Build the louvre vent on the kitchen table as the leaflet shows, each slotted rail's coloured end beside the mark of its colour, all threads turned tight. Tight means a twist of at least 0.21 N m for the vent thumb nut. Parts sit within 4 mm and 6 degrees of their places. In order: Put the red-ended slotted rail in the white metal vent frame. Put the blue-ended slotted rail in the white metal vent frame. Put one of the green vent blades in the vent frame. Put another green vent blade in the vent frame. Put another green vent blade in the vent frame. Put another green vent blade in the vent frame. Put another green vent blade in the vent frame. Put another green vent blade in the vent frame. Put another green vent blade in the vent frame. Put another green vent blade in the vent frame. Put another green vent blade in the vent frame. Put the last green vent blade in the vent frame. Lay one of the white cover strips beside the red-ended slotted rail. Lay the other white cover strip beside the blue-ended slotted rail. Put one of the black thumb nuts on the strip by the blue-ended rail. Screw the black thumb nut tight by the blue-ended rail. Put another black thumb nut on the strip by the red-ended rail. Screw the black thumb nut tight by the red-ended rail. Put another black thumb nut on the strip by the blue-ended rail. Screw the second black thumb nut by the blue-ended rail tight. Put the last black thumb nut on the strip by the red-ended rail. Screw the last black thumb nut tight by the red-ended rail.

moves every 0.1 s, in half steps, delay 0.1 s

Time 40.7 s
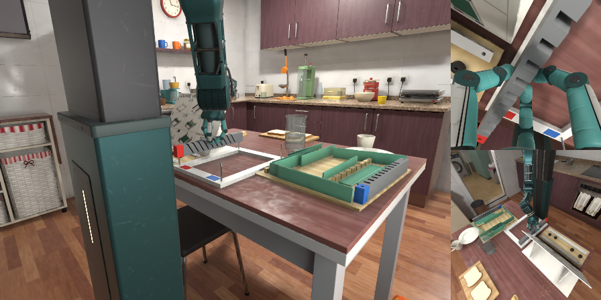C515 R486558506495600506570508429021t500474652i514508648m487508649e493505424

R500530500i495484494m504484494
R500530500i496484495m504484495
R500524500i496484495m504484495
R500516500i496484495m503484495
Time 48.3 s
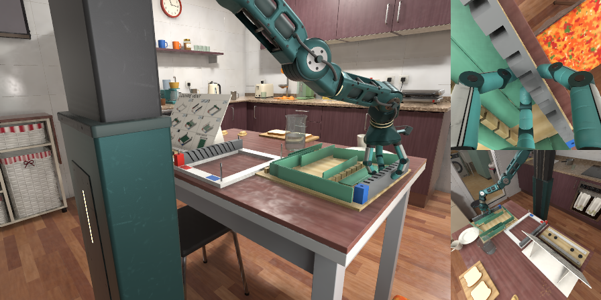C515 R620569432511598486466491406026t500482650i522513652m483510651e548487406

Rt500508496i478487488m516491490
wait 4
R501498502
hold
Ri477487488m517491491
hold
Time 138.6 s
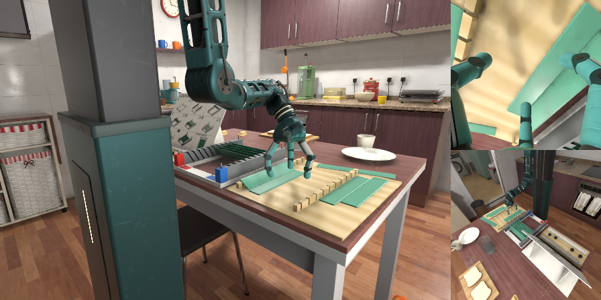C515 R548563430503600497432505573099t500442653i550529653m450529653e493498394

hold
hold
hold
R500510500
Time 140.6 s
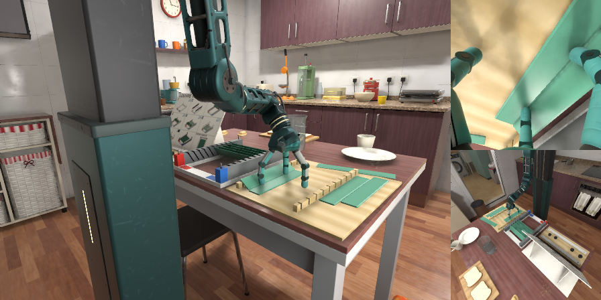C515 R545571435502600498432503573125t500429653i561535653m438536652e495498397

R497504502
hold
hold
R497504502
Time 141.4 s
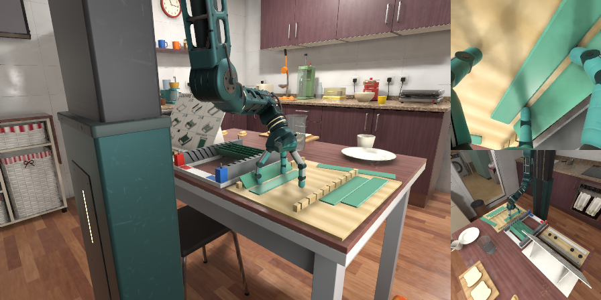C515 R543572436502600497432504574125t500429653i561535653m438536653e495497397

R496502505
R500500500
R504502495
R508502490
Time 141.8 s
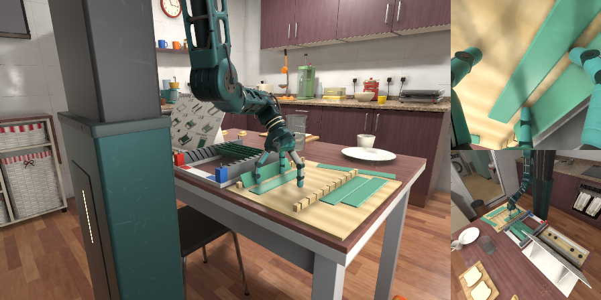C515 R542572437503600497432504574125t500429653i561535653m439535653e495497398

R511502488
R511500488
R509500489m501499500
R505494494
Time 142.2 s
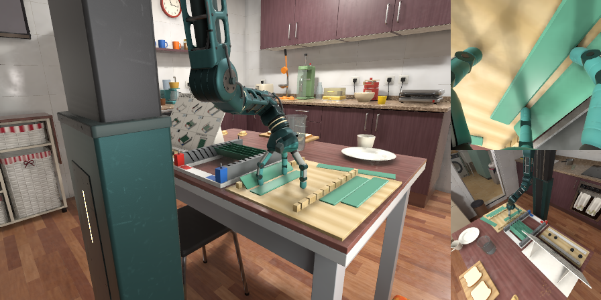C515 R544572435502600498432503573126t500429653i562536652m438536652e495497397

R502488499
R499484503
R498484501
hold
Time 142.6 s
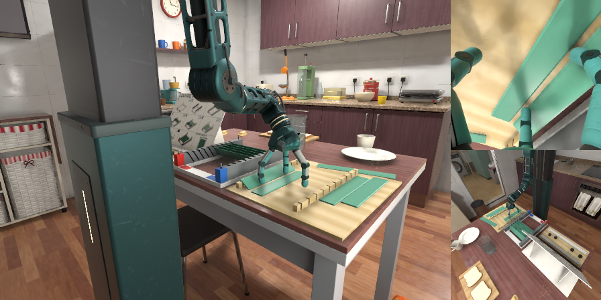C515 R545570434503600497432504573125t500429653i561535652m439535652e494498396

R500496500
hold
hold
R505502497t500494500i505503500m495503500
R511502495t500489500i510506500m490506500
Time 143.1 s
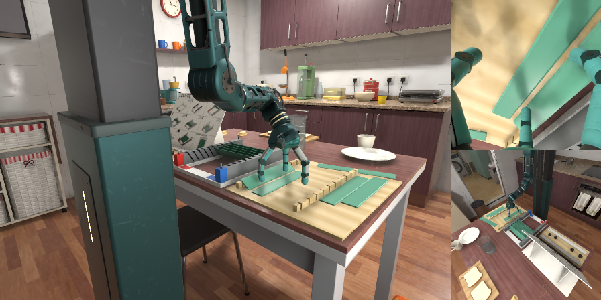C515 R545569434503600497432504573125t500429653i561535652m439535652e494498396

R514502493t500488500i511506500m489506500
R515502494
hold
R503502498t500499500
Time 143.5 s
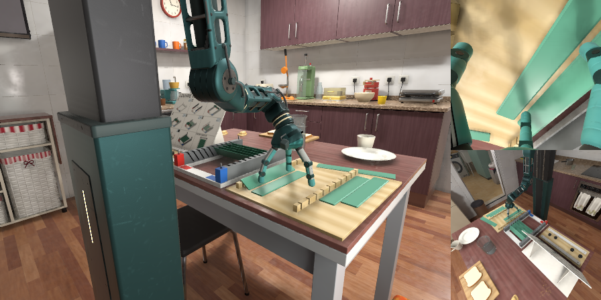C515 R547569433503600497432504573148t500417653i573542652m428542652e495498396

R498508501
R497512502
R494510509
R489506512
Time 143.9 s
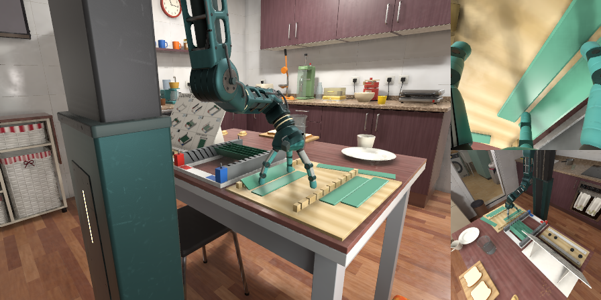C515 R547570433503600497432504573148t500416652i573542652m427542652e495497397

R487504514
R487502514
R489502512
R490502510
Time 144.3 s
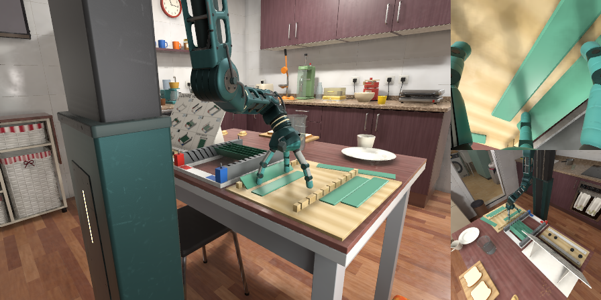C515 R545571436503600498432504573148t500416652i573542652m427542652e495497398

R491502508
R493502507
hold
hold
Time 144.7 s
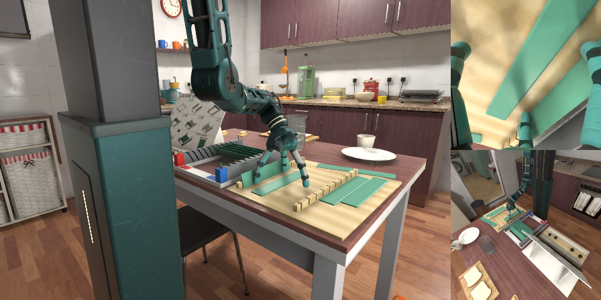C515 R544572437503600497432504573148t500416652i573542652m427542652e495497398

Rm499500500
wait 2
R505494497
R507486493t500503500i498499500m502499500
R506468491t500505500i496497500m505497500
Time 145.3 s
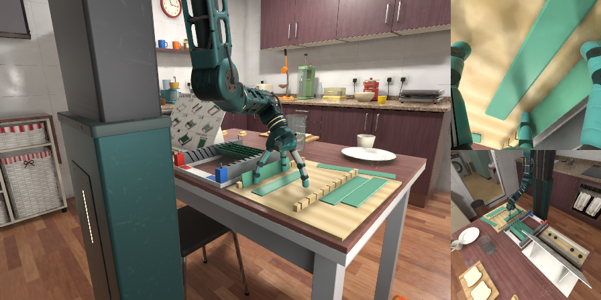C515 R544571437503600497432504573148t500416652i573542652m427542652e495497398

R503448493501502502500t500507500i494496500m507496500
R501434497505510504500t500511500i490494500m509495500
R498434501512520506500t500510500i490494500m510494500
R496454501521536510500t500508500i490494500m510494500
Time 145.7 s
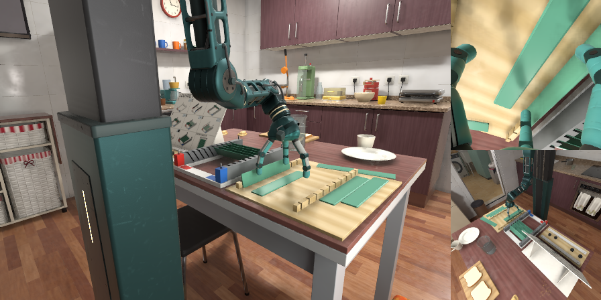C515 R545562436502600499434502575136t500424653i566538653m434538653e494498396

R491476501530550511500t500505500i490494500m510495500
R488488501536558509500t500505500i490494500m510494500
R488490501539560507500t500506500i490494500m510494500
R488490501538560503500t500507500i490494500m510494500
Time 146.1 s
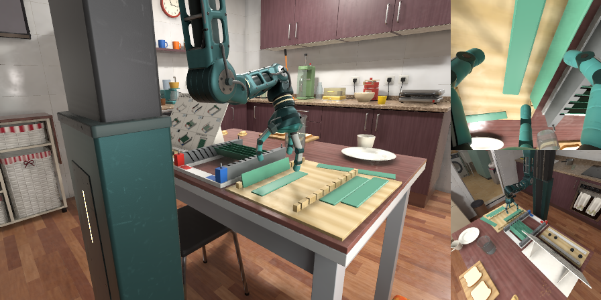C515 R543555437498598519461482590110t500433653i553531653m446531653e493498393

R487490502537560501500t500508500i490494500m510494500
R488490504533560499500t500509500i490494500m510494500
R489488505528562498500t500509500i490494500m510494500
R492488506523566499500t500509500i489494500m510494500
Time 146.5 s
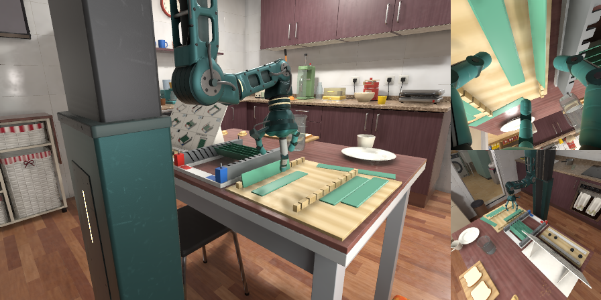C515 R541553438510590542501458591086t500442653i542524653m458524653e486498386

R495488506521566502500t500508500i489494500m511494500
R497490507517568507500t500511500i489494500m511494500
R500488507512568511500t500512500i489494500m511494500
R503488505511566516500t500512500i490494500m511494500
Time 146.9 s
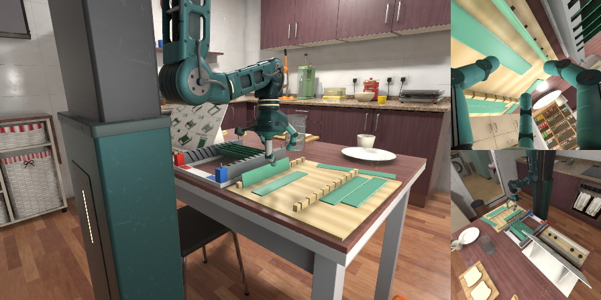C515 R540550440530584545541445573060t500453653i530517653m470517653e481497382

R506488505512564521500t500513500i495497500m505497500
R509488506515564526500t500513500i496498500m505497500
R512488506519562528500t500513500
R511490505522560528500t500506498i490494496m510494496
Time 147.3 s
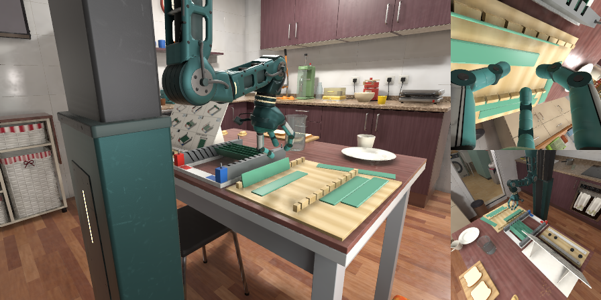C515 R541548441538585536576449541036t500469653i521512653m479512653e483498384

R511490505525560529500t500502499i499499499m501500499
R509492506526560523500t500502500
R506494505528562520500
R502498506525564515500i502501501m498501501
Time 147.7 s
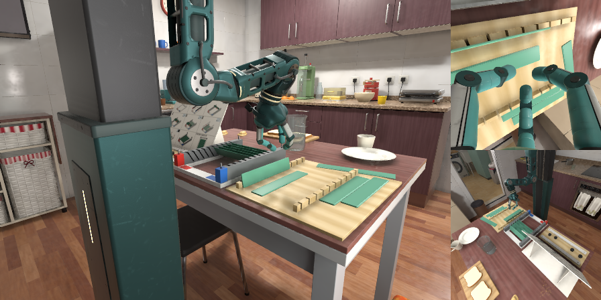C515 R543546442536586535593463496026t500476652i517510651m483510651e484498385

R500500507522566511500
R497502509520566508500
R494506509517566507500
R490508510513568508500
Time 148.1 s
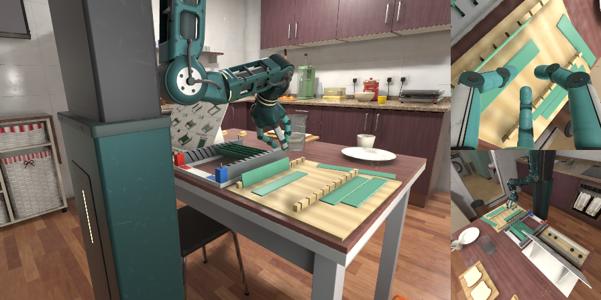C515 R544546443544585530583475449027t500478653i519511652m481511652e478497381

R488510511508570509500
R485512513504568512500
R483516514501568516500
R481518518500568522500
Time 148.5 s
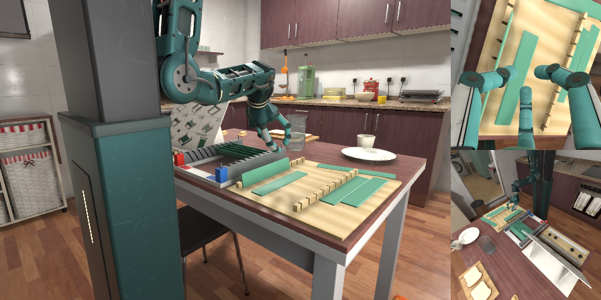C515 R541548445548587512550484415027t500478653i519511652m481511652e476496376

R478520518500566524500
R478520518501564526500
R479522515504564527500
R479522512505564525500
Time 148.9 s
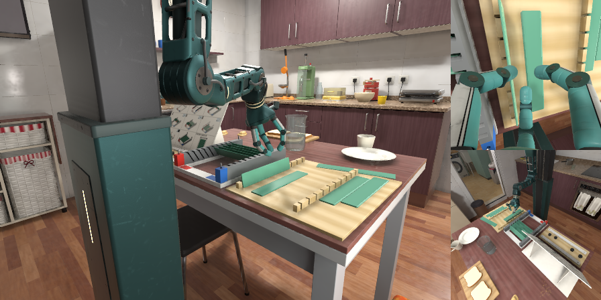C515 R537552448535593492509488401027t500478653i519511652m481511652e483497379

R480522509506558523500
R486524507504540517500
R492526506504522509500
R497520502
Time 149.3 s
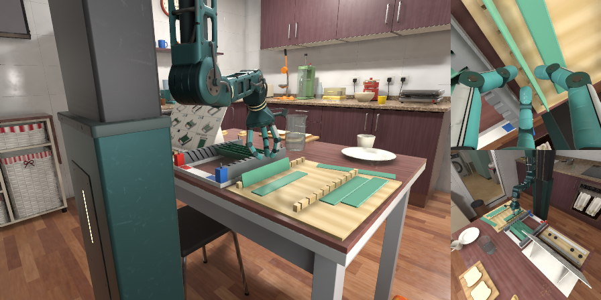C515 R533556449516598486475490404027t500478653i519511652m481511652e486498384

hold
R499500498500500500500
hold
R500500500
R500502500t500501500
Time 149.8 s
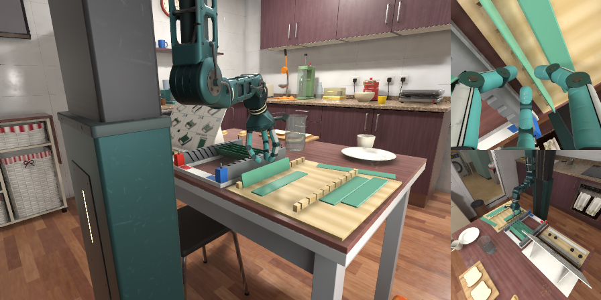C515 R532559450513598486469490405027t500478653i519511652m481511652e486498384

R503514498t500504498i496497498m504497498
R504528495t500501500i499499500m501499500
R505536494t500503499i496498499m504498499
R504534495t500505498i494497497m506496497
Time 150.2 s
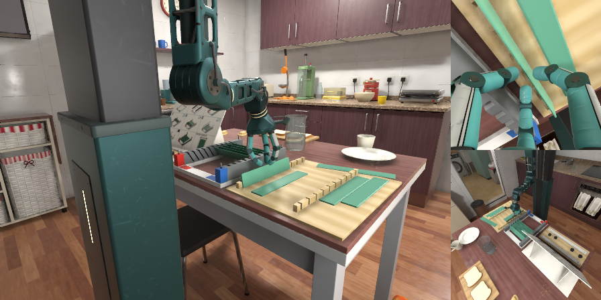C515 R533562449513598486469490405023t500480652i517510651m483510651e486498384

R503520498t500499501i501501501m499501501
R502508499
hold
Rt500502500i499500501m501499501
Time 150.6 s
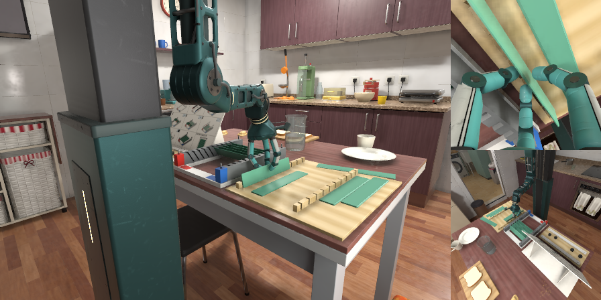C515 R533567449513598486469490405023t500480653i517510652m483510652e486498385

Rt500506500i496498500m504498500
Rm505497500
Rt500505500i495497500m505497500
Rt500505500i496497500m505497500
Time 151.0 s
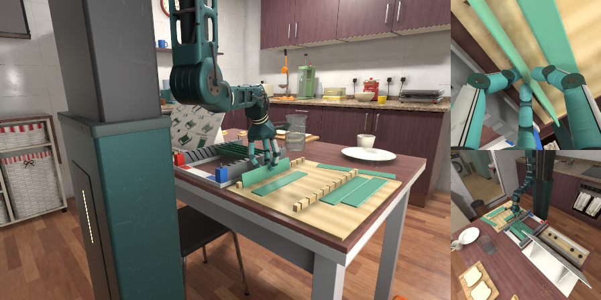C515 R533567449513598486469490405015t500485653i514508652m486508653e486498385

Rt500505500i496497500m505497500
Rt500505500i495497500m505497500
Rt500506500i499500500m505497500
Rt500506499m506497499
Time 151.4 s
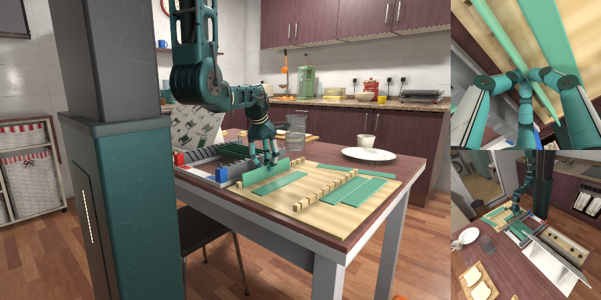C515 R533566449513598486469490405006t500490653i511506654m491505653e486498385

Rt500509495i487493493m511493493
Rt500516489i476486483m521488483
Rt500523483i468481474m529484474
Rt500522485
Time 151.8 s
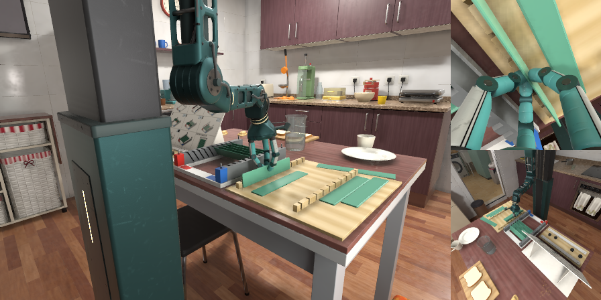C515 R533567449513598486469490405000t500493652i510506653m494503652e486498385

hold
Ri470482476
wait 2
R498484501
R497466502
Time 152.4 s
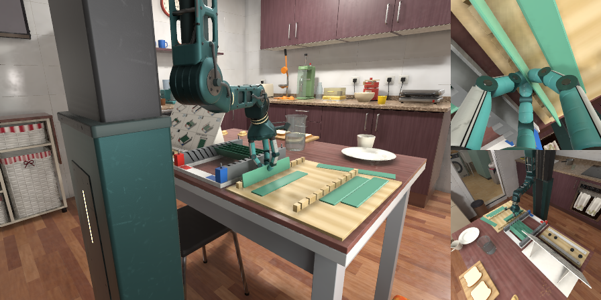C515 R533566449513598486469490405000t500494651i510506652m494503652e486498385

R497440502
R495422503499496498500
R480430514497480495500
R461452524492460491500
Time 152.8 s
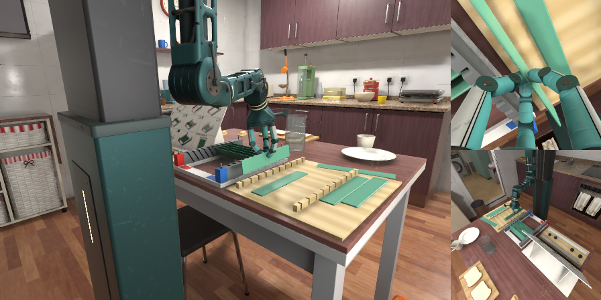C515 R532553449514598486471491405000t500494651i510506652m494503652e486498384

R447478532489444488500
R441490538491436487500
R438500538491434487500
R440500536493434486500
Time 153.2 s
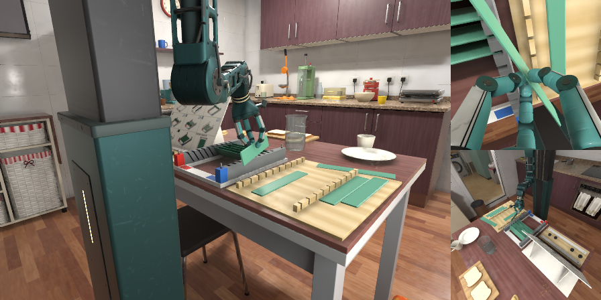C515 R523549455527596487504486401000t500494651i510506652m494503652e487498383

R440500536497434485500
R441500534499434484500
R441500534500434486500
R441498534501434484500
